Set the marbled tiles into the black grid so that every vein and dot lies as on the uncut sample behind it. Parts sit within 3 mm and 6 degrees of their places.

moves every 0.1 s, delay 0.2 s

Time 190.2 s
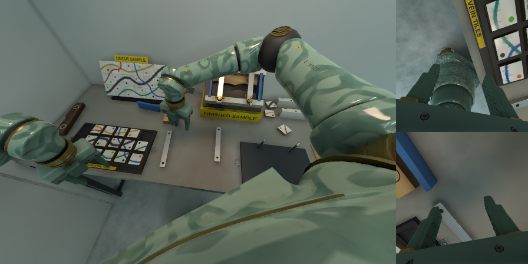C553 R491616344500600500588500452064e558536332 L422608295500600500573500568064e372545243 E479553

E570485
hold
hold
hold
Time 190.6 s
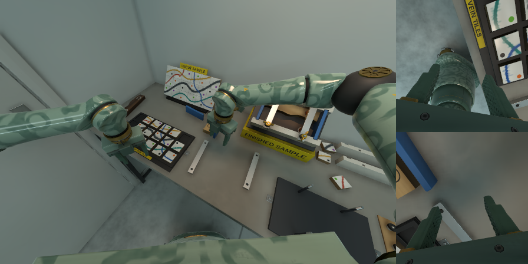C549 R528617339500600500567500426064e588538306 L446609316500600500591500540064e382546284 E499549

hold
hold
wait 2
R503490495500503500500
R507480489500507500500
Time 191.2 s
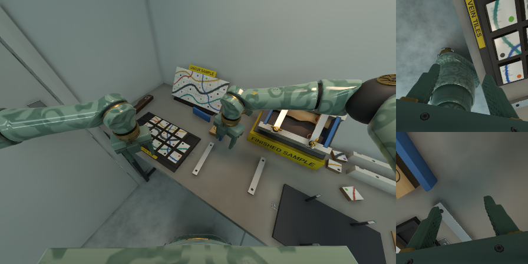C549 R530617339500600500566500425064e589538305 L448609317500600500592500539064e383546286 E500549

R516476478500515500500
R526477467500524500500
R533480461499532499500
R537483458499537499500
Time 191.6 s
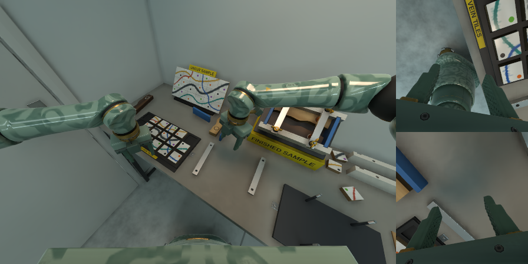C549 R535609332500600501552501414064e595534302 L448609317500600500592500539064e383546286 E500549

R540487458499539500500
R542489460499540500500
R544491463499542499500
R545493466499543499500
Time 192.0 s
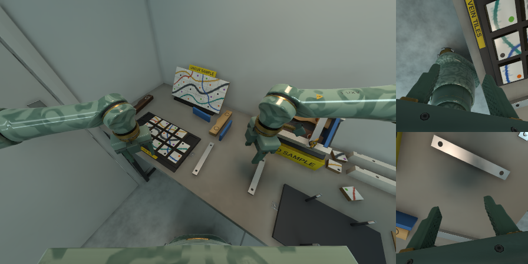C549 R554602311499600500490500400064e619532283 L448609317500600500592500539064e383546286 E500549

R545494471499544499500
R546495475499544499500
R548496480499545500500
R549496484500545500500
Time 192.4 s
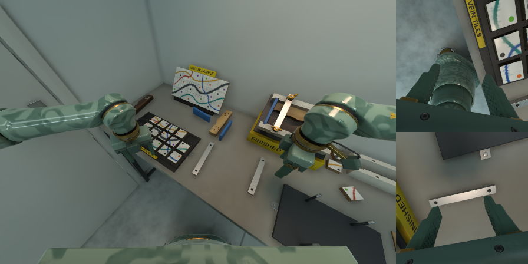C549 R573599298500600500431500428064e633535259 L448609317500600500592500539064e383546286 E500549

R549497489500545499500
R549498493499546499500
R550498499499546500500
R550499504499546500500
